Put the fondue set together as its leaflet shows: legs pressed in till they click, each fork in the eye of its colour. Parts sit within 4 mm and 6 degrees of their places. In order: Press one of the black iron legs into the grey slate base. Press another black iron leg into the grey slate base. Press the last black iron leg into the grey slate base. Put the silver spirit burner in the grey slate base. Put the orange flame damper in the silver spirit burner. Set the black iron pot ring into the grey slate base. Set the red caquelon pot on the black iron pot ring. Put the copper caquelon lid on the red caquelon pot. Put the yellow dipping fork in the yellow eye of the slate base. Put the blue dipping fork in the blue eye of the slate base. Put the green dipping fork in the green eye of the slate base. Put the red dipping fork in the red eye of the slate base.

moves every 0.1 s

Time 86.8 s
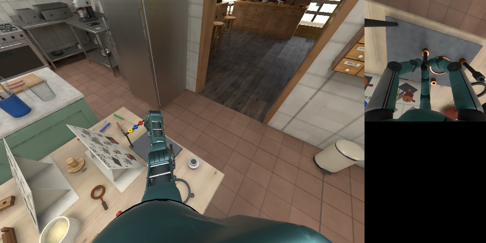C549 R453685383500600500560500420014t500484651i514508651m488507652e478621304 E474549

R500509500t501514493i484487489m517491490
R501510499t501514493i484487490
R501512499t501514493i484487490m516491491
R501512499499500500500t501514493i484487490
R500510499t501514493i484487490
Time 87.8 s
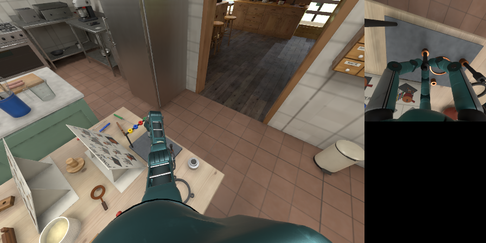C549 R453685382500600500560500420014t500484651i514508652m488507652e478622303 E474549

Rt501514493i484487489m517491490
Rt501514493i484487489m517491490
Rt501514493i484487489m517491490
Rt501514493i484487489m517491490
R500496500i484487489
R500498500t501510495i488490493m512493493
Rt500503499i496497498m504498498
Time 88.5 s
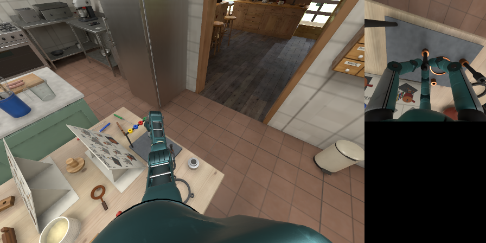C549 R453685382500600500560500420014t500484652i514508652m488507653e478622304 E474549

Rt500499500i501500500m499500500
Rt500499500i501501500m499501500
Rt500498499i501501499m499501499
Rt500497500i501501499m499501499
Rt500495500i504502499m495503499
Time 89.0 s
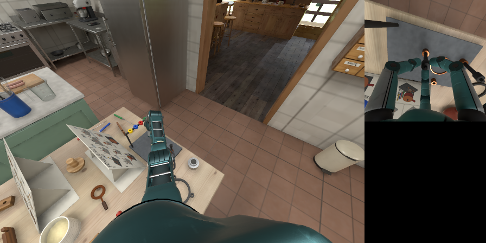C549 R453684383500600501560501420021t500480652i517510652m485509652e478621304 E474549

Ri504502501m494503500
Rt500498501i502501501
Rt500499501
hold
hold
R500489500t500497500i503502500m498501500
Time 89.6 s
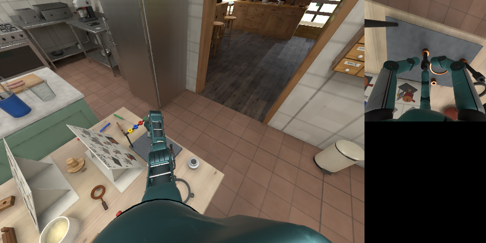C549 R453685383500600501560500420029t500477653i520511652m480512653e478621304 E474549

R500476500
R502463499503499500500m498501500
R505457497507498501500t500499500
R510457495512497501500
R514460494515496501500
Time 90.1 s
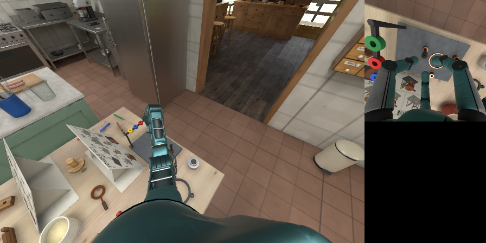C549 R455666382499599511562509422035t500474653i523513652m477513653e480627299 E474549

R517463493516496502500
R519463493516496502500
R520463493516496502500
R520463494515496502500
R517468494510497502500
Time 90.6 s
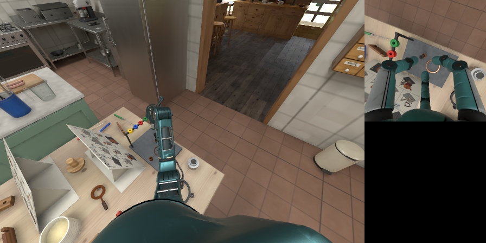C549 R464646379494592539567533434036t500474653i523513652m477513653e486635290 E474549

R514474496505498501500
R508486498502499500500
R502495500
hold
hold
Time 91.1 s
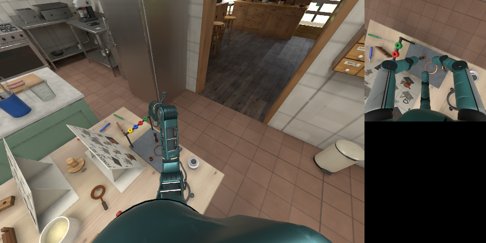C549 R468639378492590544568537437036t500474653i523513652m477513653e488635290 E474549

R500500500
B498500498
B494500494
B489500489
B484500484
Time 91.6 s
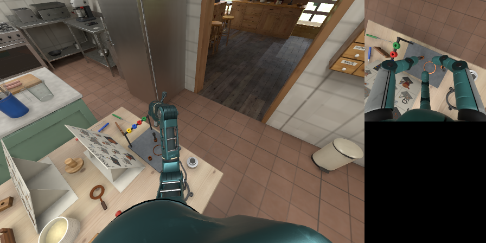C549 R468640378492590544568537436036t500474653i523513652m477513653e489635289 E474549

B479500480
R502499498 B475501476
B470501471
B466501468
B462501465
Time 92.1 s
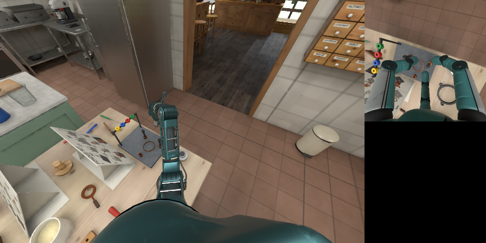C549 R468640378492590544568537436036t500474653i523513652m477513653e489635290 E474549

R501499499 B458502460
B454502456
B451502454
B447502451
B443503446
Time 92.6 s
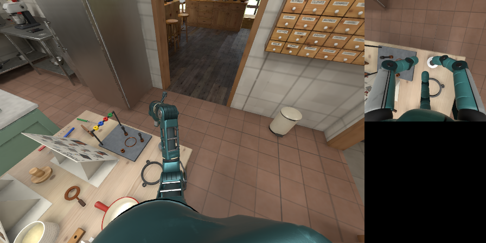C549 R468640378492590544568537436036t500474653i523513652m477513653e488635290 E474549

B440503443
B438504441
B435504439
B432504437
R500499499 B430504436
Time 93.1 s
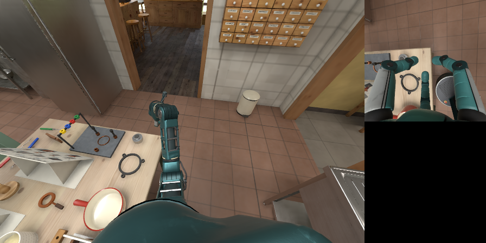C549 R468640378492590544568537436036t500474653i523513652m477513653e488635290 E474549

B428505433
B426505430
B426505431
B425505430
B423505429
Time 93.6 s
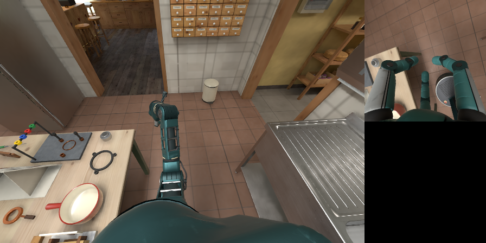C549 R468639378492590544568537437036t500474653i523513652m477513653e492635287 E474549

B423506428
B423506427
B422506428
B422506430
B424505430
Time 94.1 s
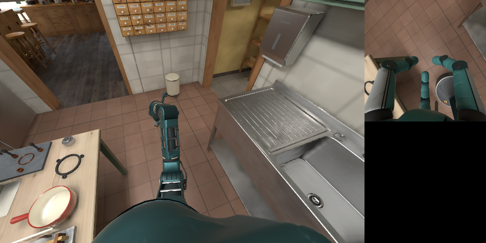C549 R468639378492590544568537437036t500474653i523513652m477513653e492635286 E474549

B425505431
B426505431
B427506431
B429505433
B431505437
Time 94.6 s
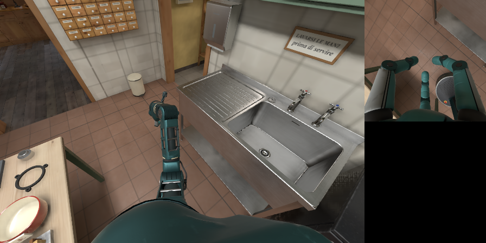C549 R468639378492590544568537437036t500474653i523513652m477513653e488635290 E474549

B433505439
B436504441
B438504445
B442504448
B445503451
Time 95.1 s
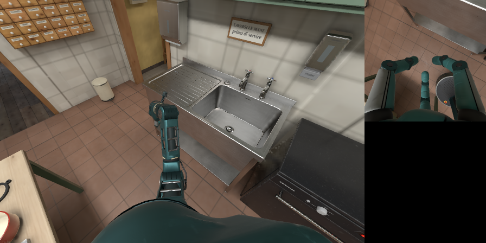C549 R468639378492590544568537437036t500474653i523513652m477513653e488635291 E474549

B448503455
R498500500 B451502458
B455502462
B459502466
B464502469
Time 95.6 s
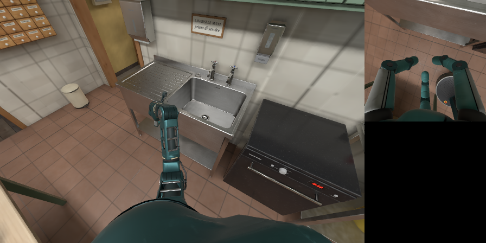C549 R468639378492590544568537437036t500474653i523513652m477513653e488635291 E474549

B468501474
B472501479
R498501501 B477501483
B481500486
B486500490
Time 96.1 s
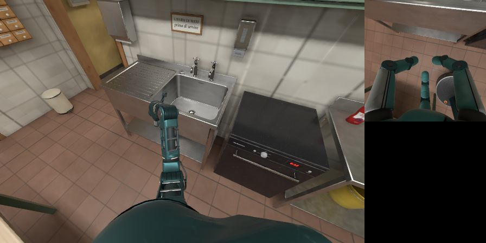C549 R468639378492590544568537437036t500474653i523513652m477513653e488635291 E474549

R498501501 B490500492
B495500495
B496500499
B492500505
B483500514
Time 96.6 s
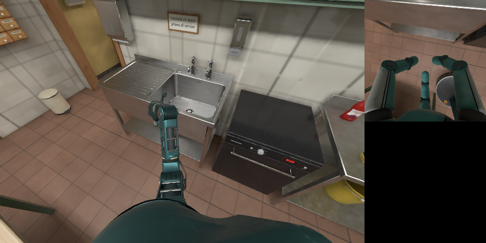C549 R468640378492590544568537436036t500474653i523513652m477513653e489635289 E474549

B473500525
B464499536
R501497495 B456498546
B449497552
R499500499 B442496557
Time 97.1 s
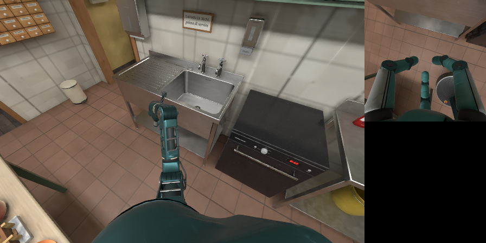C549 R468639378492590544568537436036t500474653i523513652m477513653e489635290 E474549

B437496560
B433495562
B430495564
B428495565
B428495564
